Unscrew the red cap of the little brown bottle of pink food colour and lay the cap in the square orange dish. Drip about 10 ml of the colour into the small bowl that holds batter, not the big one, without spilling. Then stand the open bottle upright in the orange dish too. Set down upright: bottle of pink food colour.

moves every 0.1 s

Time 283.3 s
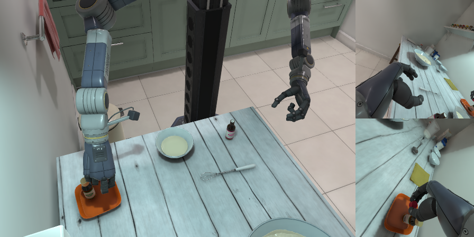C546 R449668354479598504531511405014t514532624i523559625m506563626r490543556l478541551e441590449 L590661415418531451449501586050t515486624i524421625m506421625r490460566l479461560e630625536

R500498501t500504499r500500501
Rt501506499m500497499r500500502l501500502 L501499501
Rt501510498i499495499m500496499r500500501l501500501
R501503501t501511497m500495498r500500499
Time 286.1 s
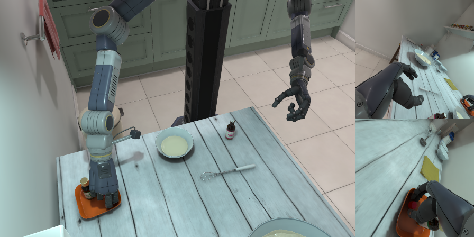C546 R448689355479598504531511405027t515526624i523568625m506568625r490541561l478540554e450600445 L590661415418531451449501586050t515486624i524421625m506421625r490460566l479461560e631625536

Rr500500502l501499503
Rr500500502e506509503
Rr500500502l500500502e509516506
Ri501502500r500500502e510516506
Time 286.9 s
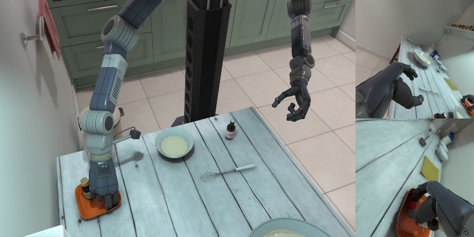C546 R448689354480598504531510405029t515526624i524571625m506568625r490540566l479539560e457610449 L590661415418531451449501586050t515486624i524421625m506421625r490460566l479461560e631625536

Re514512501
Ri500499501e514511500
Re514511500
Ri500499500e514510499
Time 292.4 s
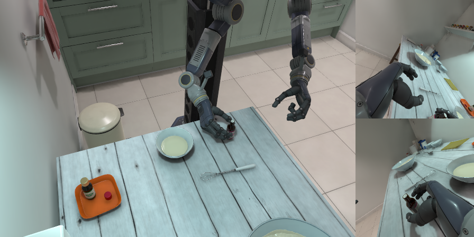C546 R547682415584542467464500407040t515519625i524574626m506574626r490540566l479539560e549614502 L590661415418531451449501586050t515486624i524421625m506421625r490460566l479461560e631625536

Rt500512500i500486500m500488500
Rt500511500m500492500
Rt500499500i499497499m500494500
Rt501506498i499493498m500497499
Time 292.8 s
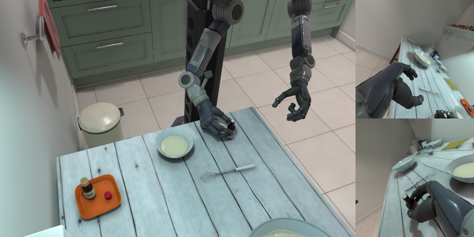C546 R547682415584542467464500407026t515524625i524565626m506565626r490540566l479539560e549614502 L590661415418531451449501586050t515486624i524421625m506421625r490460566l479461560e631625536

Rt502519494i498488496m500492496r500500497l500500498
Rt503532488i498484495m499488494
Rt503534487i497483494m499487494r500500497l501500497
Ri497482494m499486494r500500497
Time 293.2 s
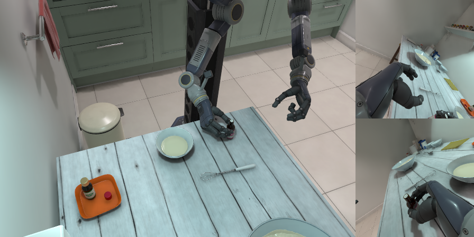C546 R548682415584542467464500407022t515527624i524564626m506565625r490540563l479539557e549614502 L590661415418531451449501586050t515486624i524421625m506421625r490460566l479461560e631625536

Rr500500497l501501497
Rr500500497
Rr500500497l500500498
R499497501r500501497l500500498
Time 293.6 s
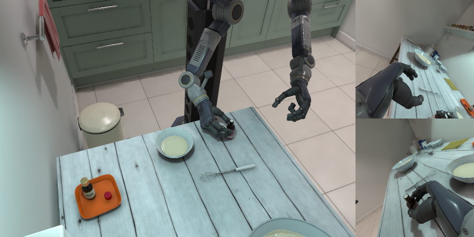C546 R547682415584542467464500407022t515527624i524564626m505565625r490540560l479540554e549614502 L590661415418531451449501586050t515486624i524421625m506421625r490460566l479461560e631625536

R499490501
R499480500r500501498l500501498
R498471500e510488507
R492464500500500501500e510487508
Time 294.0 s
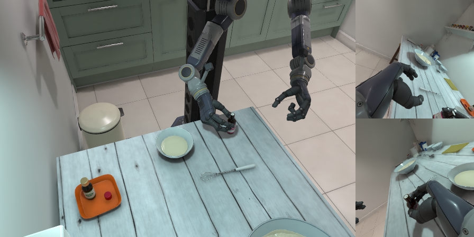C546 R547672414584543467464500407022t514527624i524564626m505565625r490541557l478541552e552611504 L590661415418531451449501586050t515486624i524421625m506421625r490460566l479461560e631625536

R482459498501499504500r500501499l500501499e505491509
R472461495502498506500e497500505
R463468494503497508500e489510499
R456475493504497509500r499501499e482519492
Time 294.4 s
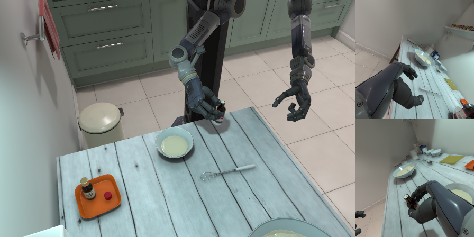C546 R533657413580553472467500406022t514527624i524564626m505565625r490542556l478542551e551610506 L590661415418531451449501586050t515486624i524421625m506421625r490460566l479461560e631625536

R453480492504497510500e477526487
R452485492504497511500e471529483
R452489492504497511500e466529481
R452494492503496511500e462527479
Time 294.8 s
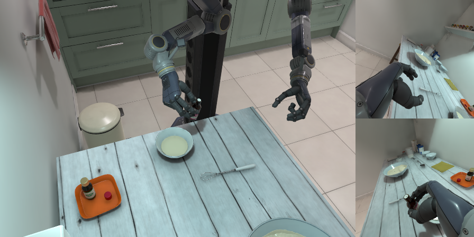C546 R512652409571568480471501404022t514527624i524564626m505565625r489542556l478542551e538622500 L590661415418531451449501586050t515486624i524421625m506421625r490460566l479461560e631625536

R451499492503496511500e460524478
R452505492503497511500e461519479
R453510492503497512500e463515480
R457513493503497511500
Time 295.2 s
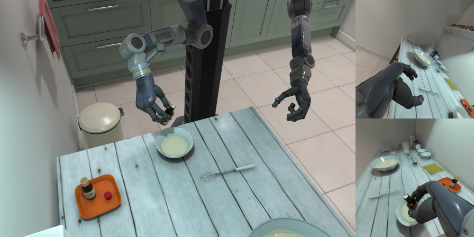C546 R490655406559580487476502403022t514527624i524564626m505565625r489542556l478542551e521631490 L590661415418531451449501586050t515486624i524421625m506421625r490460566l479461560e631625536

R463514494502497509500
R470514496501498508500
R476511497501499507500
R484507498501499504500
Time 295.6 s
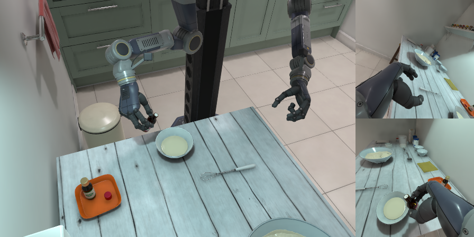C546 R477661404550586491479502402022t514527624i524564626m505565625r489542556l478542551e511634485 L590661415418531451449501586050t515486624i524421625m506421625r490460566l479461560e631625536

hold
R499500501500500501500
hold
hold
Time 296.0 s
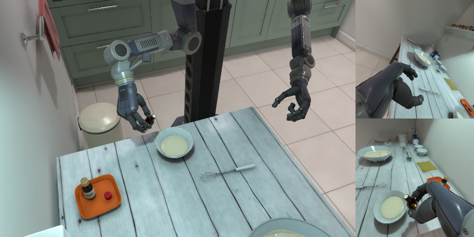C546 R476662404549587491479502402022t514527624i524564626m505565625r489542556l478542551e509634485 L590661415418531451449501586050t515486624i524421625m506421625r490460566l479461560e631625536

hold
hold
R501499501
hold
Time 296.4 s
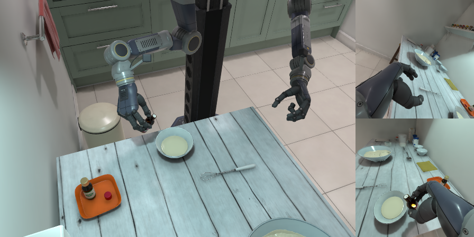C546 R477662404549587491479502402022t514527624i524564626m505565625r489542556l478542551e510634485 L590661415418531451449501586050t515486624i524421625m506421625r490460566l479461560e631625536

hold
hold
R501500500501500505500
R503501500502500511500
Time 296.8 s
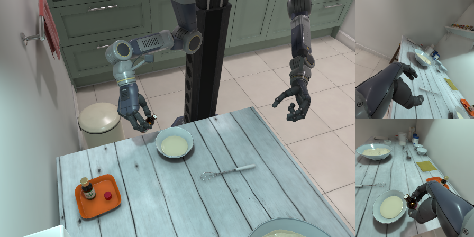C546 R477662404544589493479502402022t514527624i524564626m505565625r489542556l478542551e510634485 L590661415418531451449501586050t515486624i524421625m506421625r490460566l479461560e631625536

R505502499503499514500
R506502499504499516500
R506502499504500517500
R506503499503500517500
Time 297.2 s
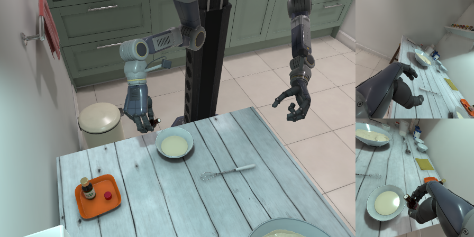C546 R478664403521598499479503402022t514527624i524564626m505565625r489542556l478542551e514633489 L590661415418531451449501586050t515486624i524421625m506421625r490460566l479461560e631625536

R506503499503500517500
R506503499504500518500
R506504500504500518500
R506505500503500517500
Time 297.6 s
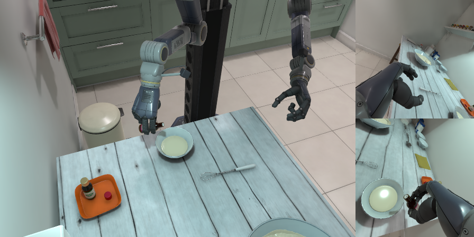C546 R480666403494600505479503402022t514527624i524564626m505565625r489542556l478542551e517632494 L590661415418531451449501586050t515486624i524421625m506421625r490460566l479461560e631625536

R506505499503500517500
R506506500504500517500e503498506
R505506500504500517500
R503505500504500518500
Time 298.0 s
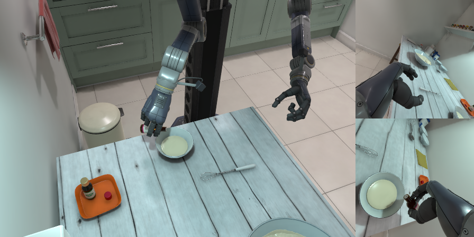C546 R482668402469594511478504403022t514527624i524564626m505565625r489542556l478542551e518631497 L590661415418531451449501586050t515486624i524421625m506421625r490460566l479461560e631625536

R503505500504500518500
R503504500503500517500
R504503500503500517500
R504502500504500517500
